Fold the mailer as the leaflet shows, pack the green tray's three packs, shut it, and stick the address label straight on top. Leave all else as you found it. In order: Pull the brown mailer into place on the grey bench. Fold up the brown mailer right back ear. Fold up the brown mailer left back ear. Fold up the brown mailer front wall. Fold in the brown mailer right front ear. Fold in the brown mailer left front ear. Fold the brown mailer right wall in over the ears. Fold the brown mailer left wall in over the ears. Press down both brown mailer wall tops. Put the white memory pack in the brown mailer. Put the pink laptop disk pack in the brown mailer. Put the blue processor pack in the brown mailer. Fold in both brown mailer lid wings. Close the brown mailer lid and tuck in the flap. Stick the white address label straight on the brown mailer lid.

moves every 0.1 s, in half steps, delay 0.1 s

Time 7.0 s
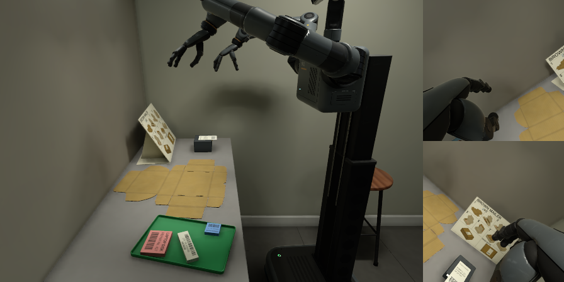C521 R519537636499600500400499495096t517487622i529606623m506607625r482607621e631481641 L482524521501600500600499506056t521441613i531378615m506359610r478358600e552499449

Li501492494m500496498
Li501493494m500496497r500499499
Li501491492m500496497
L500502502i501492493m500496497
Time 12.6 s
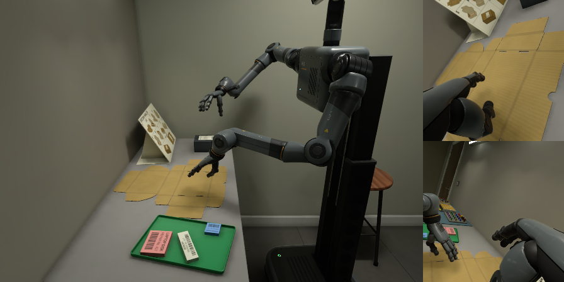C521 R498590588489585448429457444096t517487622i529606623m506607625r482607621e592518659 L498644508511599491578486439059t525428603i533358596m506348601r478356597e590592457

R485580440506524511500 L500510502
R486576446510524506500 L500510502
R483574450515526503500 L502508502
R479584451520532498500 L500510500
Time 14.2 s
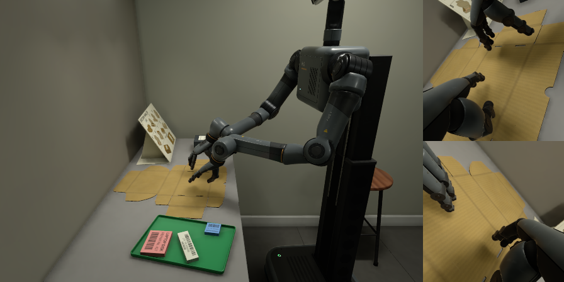C521 R486649555511598514401511495096t517487622i529606623m506607625r482607621e577590605 L498651509511599492578486439059t525428603i533358596m506348601r478356597e590593459

L498502498
hold
hold
hold
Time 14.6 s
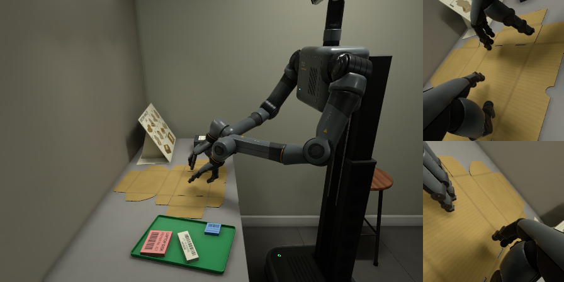C521 R486649555510599514401511495096t517487622i529606623m506607625r482607621e577590605 L497652509511599492578486439059t525428603i533358596m506348601r478356597e590592459

R504526501 L506528501
R509552502 L511556502
R508552500 L510556500
R506532501 L509534502
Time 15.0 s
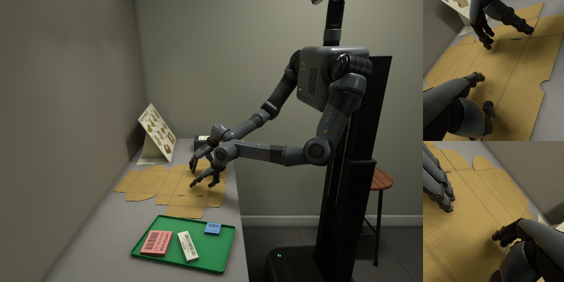C521 R488656556511598514401511495096t517487622i529606623m506607625r482607621e578591605 L499659509511599492578486439059t525428603i533358596m506348601r478356597e591593460

R526516507500498500500 L528518508500498500500
R550510514500496498500 L552508513500496498500m500501502
R561508517499496496500 L565504516m500504506
R565506518499496496500m500495501 L567504518499496496500m500504506
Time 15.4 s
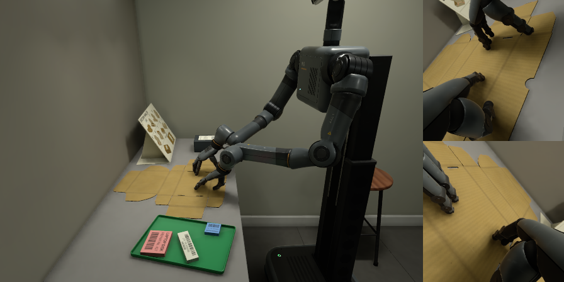C521 R493658557509599514401510493096t517487622i529607623m506611623r482607621e582592606 L506661511510599492579487441061t525428603i533358596m506344597r478356597e596595460

R563506519501496496500m500494502e545502539 L567504518m500507508
R562506519501496496500m500494502 L567504518499498496500m500508510
R562506521501496496500i500499501m500493502 L565504518497496497500m500506507
R562508521499496496500 L566506520497496497500m500506506
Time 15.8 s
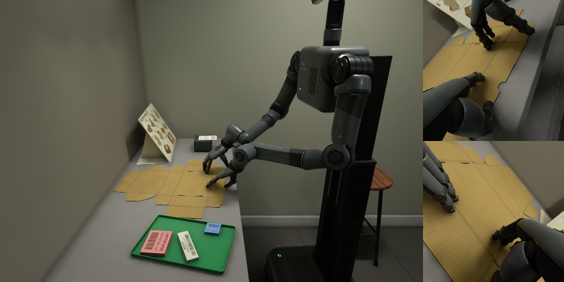C521 R506658560508599514401510490096t517487622i529607623m506610624r482607621e592593614 L519661515510599494581488443060t525428603i533358596m506345600r478356597e608597460

R562508523499496496500m500493502 L569506524m500503503
R563506525 L569506524499498496500
R561506528501498494500m500492501 L567506524m500505505
R560506530 L563504527497498495500m500507508
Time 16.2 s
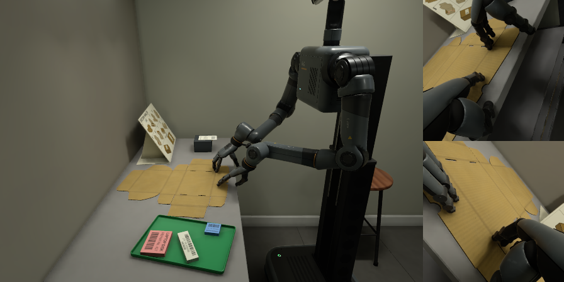C521 R518658564507599513401509487096t517487622i529605624m506609625r482607621e603593621 L532661519510599494583488445061t525428603i533358596m506345598r478356597e620598461

R556506533501498496500 L560504532m500509510
R553506536e539480537 L557504537m500509510
R543506536m500491502 L548506534m500510510
R532506534i500501500 L535506531m500509510
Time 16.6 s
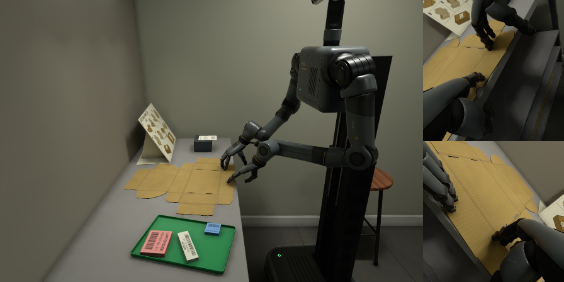C521 R529658571507599514402509485096t517487622i529605624m506610624r482607621e613590628 L544661526510599494584488447059t525428603i533358596m506347602r478356597e629598463

R519506522m500490502 L519508520499502494500m500508509
Ri500501500m500489502 Lm500506507
Rm500488502 L505510503m500504503
Rm500487502 Lm500499498
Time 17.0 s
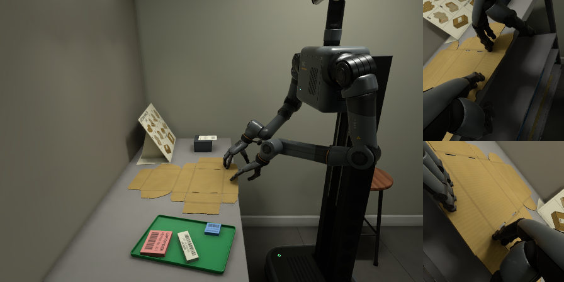C521 R531658574507599514402509485096t517487622i529606623m506611624r482607621e616587631 L547660529509599495584490447058t525428603i533358596m506349604r478356597e632598465

R505502505501502496500t500502501i500498501m500491501r500497500 L504506501m500496494
R505482505t500508502i499493501m500495501r501492500 L504486501m500496495
R499460504501504496500t500511502i499488501m500496501r501488500 L496466499m500497496
R465450497499514494500t500513501i499488500m500501500r501488500 L460466486497504497500m500499500
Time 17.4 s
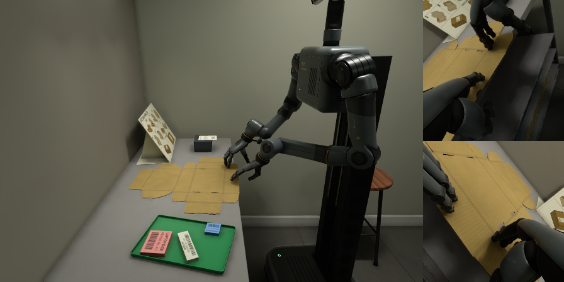C521 R532655575509599514402511486095t517491623i529601625m506605625r483601621e616587632 L547659529511599494583488446060t525428603i533358596m506345599r478356597e632598465

R426456492496526491500i499489500r501488500 L426480469498506498500m500502502
R399468487494534489500t500506500i500496500r500495500 L404492462500506498500m500503504
R391480489491536488500i500495500r500495500e410520444 L399498461500504498500
R392484493491538488500t500503498e406512443 L400496463500504500500
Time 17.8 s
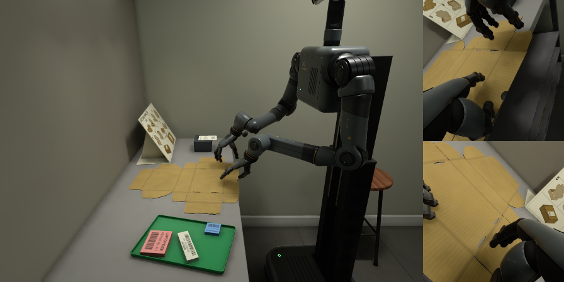C521 R516647573518598507402517505078t517503625i527589625m506607625r484589621e606591625 L532655523512599492581486443060t525428603i533358596m506347601r478356597e621599463

R393484497492542490500t500499500m500497500r500502500e404504437 L406498465500506500500
R395486498492544490500t500511501i499491500m500492501r500501500e406494435 L427514473
R396488500489546488500t500503500i500499500m500496500r500499500e406484435 L449530481500502500500
R401490505489548488500t500501499i500501500m500493500e411476440 L475536489
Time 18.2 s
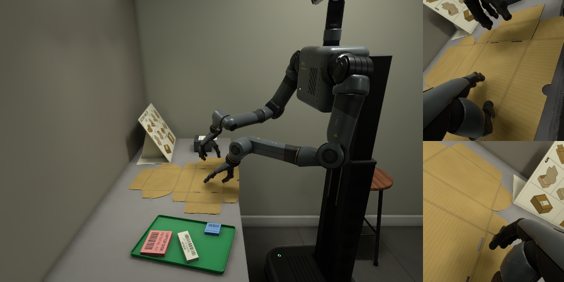C521 R494644571527596493410528534068t517508625i527582625m506602625r484589621e585592612 L514657517512599491579485441059t525428603i533358596m506347601r478356597e604597462

R409492514489550488500t500498499m500490499 L493532495
R429494524488552490500m500489500r500499500 L502518500
R448496532486554491500m500493500 Lm500502502
R457500538486556491500t500513499i500494500m500499500 L502510502m500504505
